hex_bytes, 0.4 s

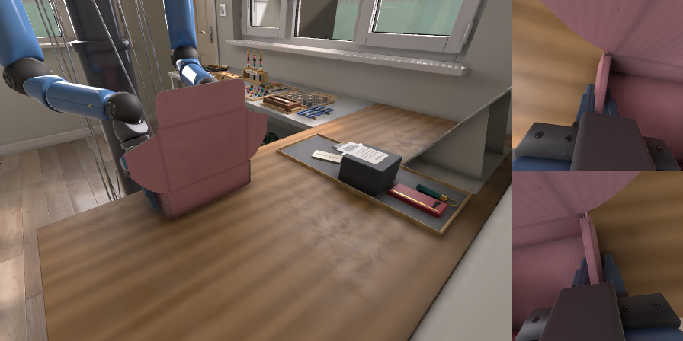R -228 377 474, 31 88 -37, -77 0 -64, 24. L -52 367 612, 34 85 -41, -77 0 -64, 13. Base. Camera 1158, 0 53 85, 100 0 0

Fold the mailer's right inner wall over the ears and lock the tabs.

7FD8018027C08017EDBFC800800800800800800FFF800800800
